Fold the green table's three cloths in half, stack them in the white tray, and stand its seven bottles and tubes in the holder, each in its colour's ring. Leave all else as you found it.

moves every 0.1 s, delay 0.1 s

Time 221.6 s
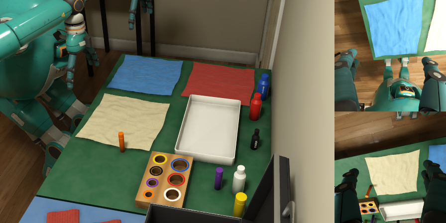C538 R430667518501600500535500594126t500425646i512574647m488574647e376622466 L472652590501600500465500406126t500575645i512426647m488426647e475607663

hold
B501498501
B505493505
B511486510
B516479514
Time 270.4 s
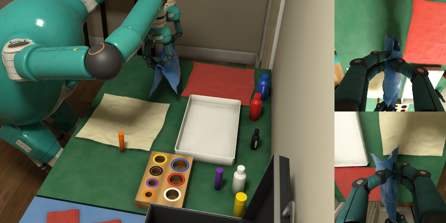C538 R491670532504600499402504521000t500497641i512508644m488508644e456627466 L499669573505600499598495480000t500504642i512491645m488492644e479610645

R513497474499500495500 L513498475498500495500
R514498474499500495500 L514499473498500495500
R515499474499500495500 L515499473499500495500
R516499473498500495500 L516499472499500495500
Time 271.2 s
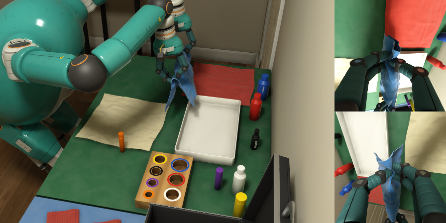C538 R504668509520598496404520520000t500497641i512508644m488508644e448628454 L512667550520598496596479480000t500504642i512491645m488492644e484610624

R519500474499500494500 L519501473499500494500e500501474
R519501474498500494500 L519501474499500494500e499500474
R520503474498500494500 L519502474498500493500
R520504475499500494500 L519504475498500494500
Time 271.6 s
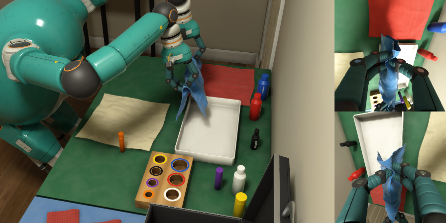C538 R512669498528596494406529519000t500497641i512508644m488508644e444629449 L521667539528596494594471480000t500504642i512491645m488492644e484610613

R520504477499500494500 L519505477498500494500
R519504478499501494500 L520505477498500494500
R519504479499501494500 L519505478499500494500
R519505480499500494500 L518505479499500495500
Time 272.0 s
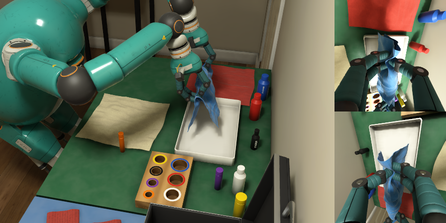C538 R521670488536593493409537519000t500497641i512508644m488508644e442632447 L530669528537593492591463481000t500504642i512491645m488492644e484614603

R518505481499500495500 L517505481499500495500
R516505483499500496500 L516506483499500495500
R515505484499500496500 L515506485498500496500
R513505487499500496500 L513505487498500496500
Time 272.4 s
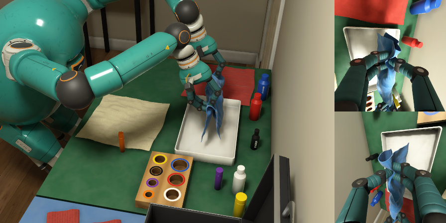C538 R529672479542590491412543519000t500497641i512508644m488508644e442634445 L537671520543590491588456481000t500504642i512491645m488493644e483618593

R508502492 L508503492
hold
hold
R500500501
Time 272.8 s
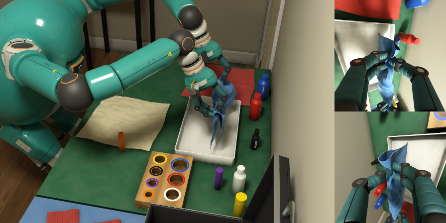C538 R533674475545589491413546518000t500497641i512508644m488508644e442636445 L541672516546588490586453482000t500504642i512491645m488493644e483621589

hold
hold
hold
hold
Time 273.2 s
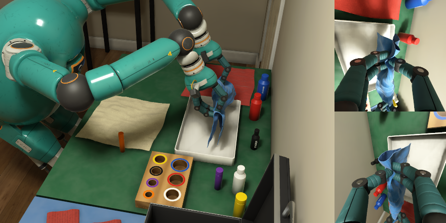C538 R533674476546589491413546518000t500497641i512508644m488508644e442636445 L541672517546588490586453482000t500504642i512491645m488493644e483621589

hold
hold
hold
hold
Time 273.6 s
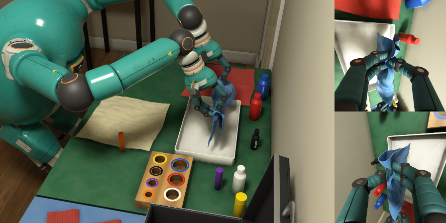C538 R533674476546589491413546518000t500497641i512508644m488508644e442636445 L541672517546588490586453482000t500504642i512491645m488493644e483621589

hold
hold
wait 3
R504501499500500499500 L504501499
R507502498500500498500 L508502498500500499500
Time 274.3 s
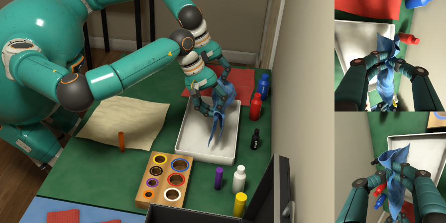C538 R533674476546589491413546518000t500497641i512508644m488508644e442636445 L541672517546588490586453482000t500504642i512491645m488493644e483621589

R509503498499500498500 L509504498500500498500
R510504498499500497500 L509504498500500497500
R510505498499500497500 L510505498500500497500
R509506498499500497500 L510506498499500497500
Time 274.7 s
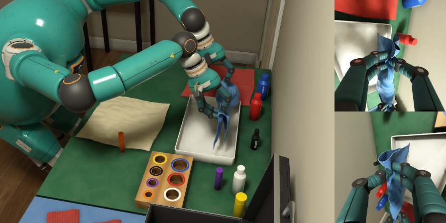C538 R537675475548587490415549518000t500497641i512508644m488508644e443637446 L545674516549587490585450482000t500504642i512491645m488493644e483623588

R509506498499500497500e501501501 L510507498499500497500
R509507498500500497500e502502501 L509508498499500497500
R509508498500500497500e502503501 L508510498
R508511498 L507511498500500498500
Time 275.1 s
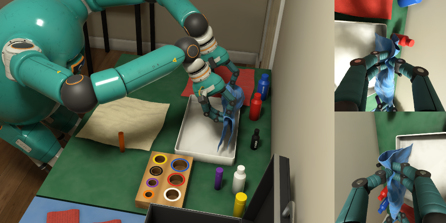C538 R541677474552585489417553517000t500497641i512508644m488508644e444638447 L549676515552585489583447483000t500504642i512491645m488493644e483625586

R507512499 L507512498
R505513499 L505513499500500500500
R501510500 L501510500500500501500
R496506501500500501500 L496506501500500502500
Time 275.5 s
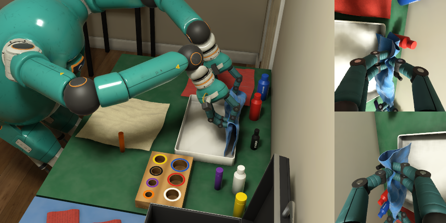C538 R543683473553584489418554517000t500497641i512508644m488508644e445640447 L552682515553584489582446482000t500504642i512491645m488493644e483629584

R490503502500500502500 L490503502501500502500
R486502503500500503500 L486502503501500503500
R485502503501500503500 L485501503501500503500
R486503503501500503500 L486501504500500503500
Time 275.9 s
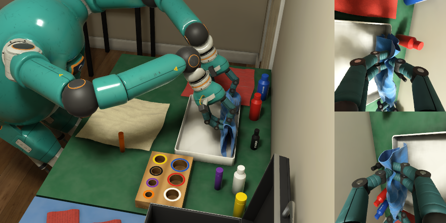C538 R540684474551585489416552517000t500497641i512508644m488508644e443641446 L548684515551586490584448482000t500504642i512491645m488493644e484628586

R487504503501500503500 L487503503500500503500
R489504503501500504500 L489504503501500503500
R490505501501500504500 L490505502501500503500
R491505501500500503500 L491505502501500503500
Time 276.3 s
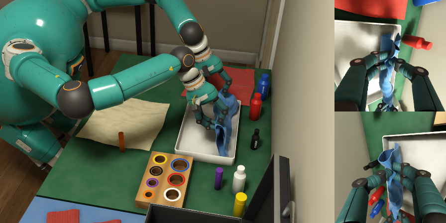C538 R534686476547588490414548518000t500497641i512508644m488508644e441640444 L543685516547588490586452482000t500504642i512491645m488493644e485627589

R493505502500500503500 L492505502501500503500
R494504502 L494504501501500503500
R496503501
R498501500500500501500 L499501500
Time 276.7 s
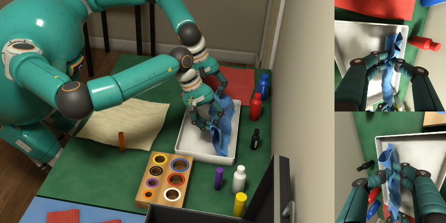C538 R531688476543590491412544518000t500497641i512508644m488508644e441641443 L539687517543590491588456481000t500504642i512491645m488493644e485627590

R500500500
hold
hold
hold
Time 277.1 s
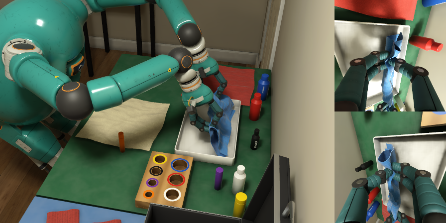C538 R530688476543590491412544518000t500497641i512508644m488508644e441641443 L539687517543590492588457481000t500504642i512491645m488493644e485627590

R497502501501500501500 L496502501500500501500
R493505502501500502500 L493505502500500502500
R491508501501500503500 L491508502500500503500
R491509501501500503500 L490509502500500504500
R490510502501500504500 L489510502501500504500
